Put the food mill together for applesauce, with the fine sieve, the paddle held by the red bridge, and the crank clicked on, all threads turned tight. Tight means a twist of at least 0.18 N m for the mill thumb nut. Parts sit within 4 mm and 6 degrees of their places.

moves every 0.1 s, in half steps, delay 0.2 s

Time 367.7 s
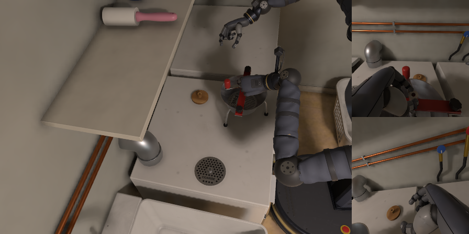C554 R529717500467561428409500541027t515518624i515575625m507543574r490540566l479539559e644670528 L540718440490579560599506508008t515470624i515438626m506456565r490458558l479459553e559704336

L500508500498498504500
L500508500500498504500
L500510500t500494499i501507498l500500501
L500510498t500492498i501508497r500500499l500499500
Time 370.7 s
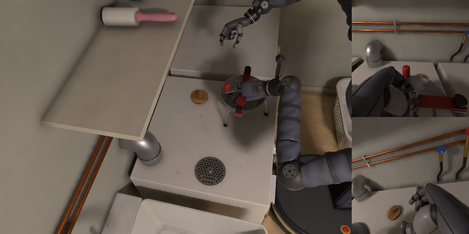C554 R529716499467561428409500541027t515518624i515575625m507543574r490540566l479539559e644670528 L540724439485578561599511509007t517468624i516439625m507455563r490457556l478458551e561708334

hold
hold
L500500500498500498500
L500496500
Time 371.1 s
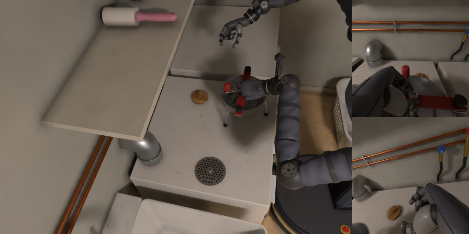C554 R529716500467561428409500541027t515518624i515575625m507543574r490540566l479539559e645670528 L540724439486579560599510509007t516469624i516439625m507455563r490457556l478458551e560708335

L500492500
L500488498
hold
hold
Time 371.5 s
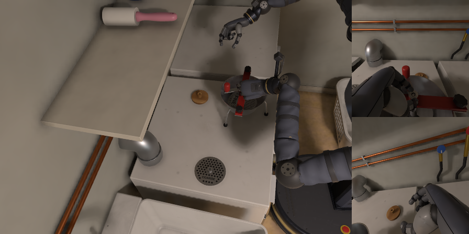C554 R529717500467561428409500541027t515518624i515575625m507543574r490540566l479539559e645670528 L540724440487580559599509509007t516469624i515439625m507455563r490457556l478458551e560707335

Lt503473490
hold
hold
hold
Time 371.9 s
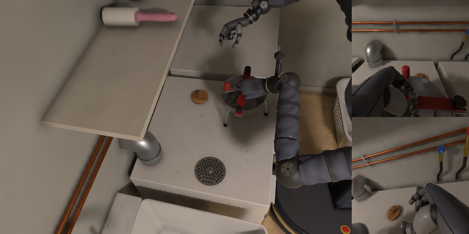C554 R529717500467561428409500541027t515518624i515575625m507543574r490540566l479539559e645670528 L540723439487580559599509509007t516469624i515439625m507455563r490457556l478458551e560707335

hold
L500502500
L500504500
L502506500
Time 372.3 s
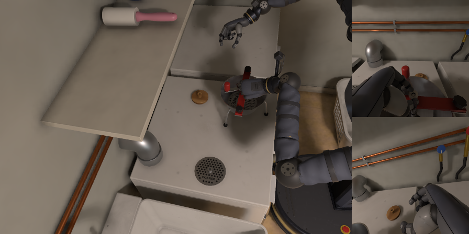C554 R529717500467561428409500541027t515518624i515575625m507543574r490540566l479539559e644670528 L540723439487580559599509509007t516469624i515439625m507455563r490457556l478458551e560707335

L500506498t502479493i504521492
L500504498t501493498i501507498
Lt500501500i499499500
L500500500t500502500i499498500
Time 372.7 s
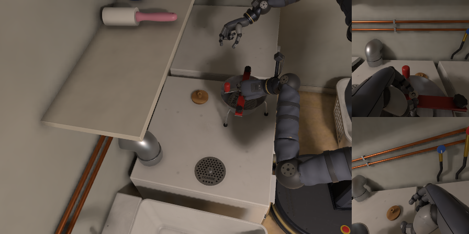C554 R529717500467561428409500541027t515518624i515575625m507543574r490540566l479539559e644670528 L540724439487580559599509509007t516469624i516439626m507455563r490457556l478458551e560708335

L500498500t500503500i500497500
L502482496t500504500i500497500
L500464488500498500500t499511500i499490500m500502503r500500503l500501504e490480496
L494458468504496500500t499509500m500501503r500501504l500501503e490480474
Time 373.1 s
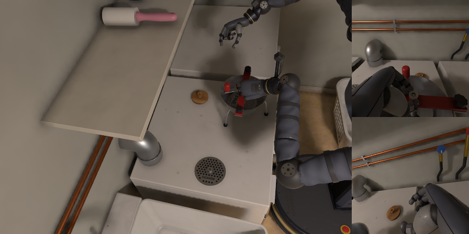C554 R529717500467561428409500541027t515518624i515575625m507543574r490540566l479539559e644670528 L540724439487580559599509509012t516472624i516436626m507455563r490457556l478458551e560708335

L484462446508494498500t499506500m500502508r500502507l501502506e496490448
L475474422512494498500m500501507r500501504l500500503e507502422
L471488408514492498500m500500506r499499504l500500503e515508402
L469498402514490498500m500499504r500500502l500500502e525510396
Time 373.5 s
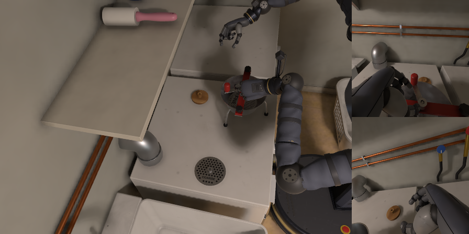C554 R529717500467561428409500541027t515518624i515575625m507543574r490540566l479539559e644670528 L537715431485577562599508513024t515481624i515426626m507457569r490459562l478460556e559704330

L467500404514492498500r500500502e533508396
L469504404514492498500t500499500e541506396
L469506406512490498500r500501501l501500501e545502402
L471506412512492498500r500501501e549498410
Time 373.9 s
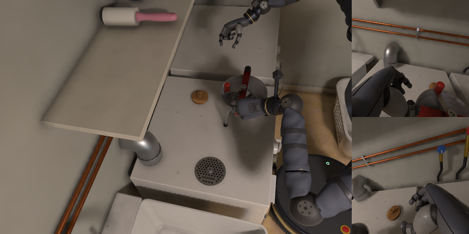C554 R529717500467561428409500541027t515518624i515575625m507543574r490540566l479539559e644670528 L530714410482570569598505520025t515481624i515426626m507456574r490459564l478460558e564706308

L475506422512492498500e547496424
L478506434510494498500r500500501l500501501
L482504446508496498500
L484504458506496500500
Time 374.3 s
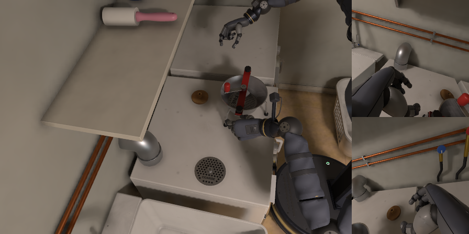C554 R529717499467561428409500541027t515518624i515575625m507543574r490540566l479539559e644670528 L524715392479564573596502526025t515481624i515426626m507456574r490460565l479460559e574706289

L488504470504496500500
L494502484
hold
hold
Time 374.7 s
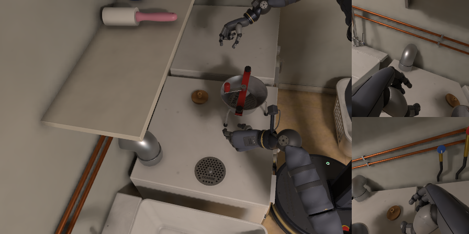C554 R529717500467561428409500541027t515518624i515575625m507543574r490540566l479539559e644670528 L521716384477561575596500529025t515481624i515426626m507456574r490460566l479461560e581705280

hold
hold
hold
hold
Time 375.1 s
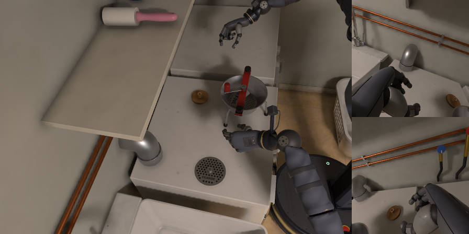C554 R529717500467561428409500541027t515518624i515575625m507543574r490540566l479539559e644670528 L521716384477562575596500529025t515481624i515426626m507456574r490460566l479461560e581705280

hold
hold
hold
hold
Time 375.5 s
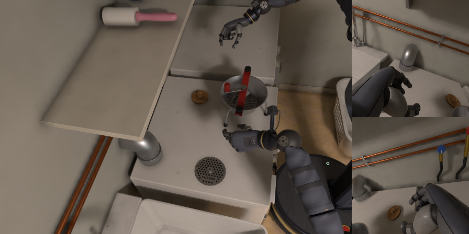C554 R529717500467561428409500541027t515518624i515575625m507543574r490540566l479539559e644670528 L521716384477562575596500529025t515481624i515426626m507456574r490460566l479461560e581705280

hold
hold
hold
hold
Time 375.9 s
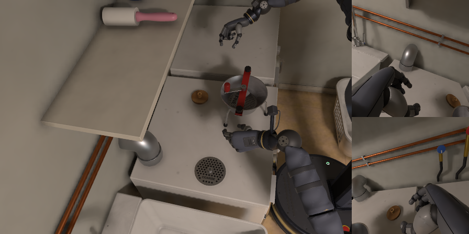C554 R529717500467561428409500541027t515518624i515575625m507543574r490540566l479539559e644670528 L521716384477562575596500529025t515481624i515426626m507456574r490460566l479461560e581705280

done
